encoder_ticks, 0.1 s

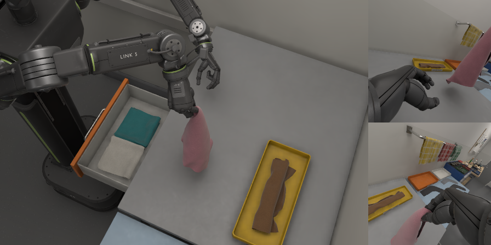R joints 136 2 -130 71 111 -81 125, 605 -45 1258, 23 20 -95, 40 -91 -10, 0, tips 13 32 106, 20 40 105, 6 42 106, -9 36 47, -18 35 43. L joints 63 67 -84 98 138 -19 1, 543 197 1010, -4 -85 -53, -100 5 0, 27, tips 12 -20 105, 20 -59 106, 5 -59 105, -8 -34 55, -18 -33 50. Torso joints 793. Base. Camera 806 -530 2172, -20 42 -88, 91 42 -1
3595,2067,563,2856,3311,1129,3474,0,13,32,106,20,40,105,6,42,106,-9,36,47,-18,35,43,2762,2809,1094,3166,3621,1837,2056,27,12,-20,105,20,-59,106,5,-59,105,-8,-34,55,-18,-33,50,793,0,0,2048

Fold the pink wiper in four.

3602,2080,567,2884,3281,1155,3426,0,14,47,100,18,34,102,4,35,103,-9,36,47,-18,35,43,2762,2809,1094,3166,3621,1837,2056,27,12,-20,105,19,-59,106,5,-59,105,-8,-34,55,-18,-33,50,793,0,0,2048
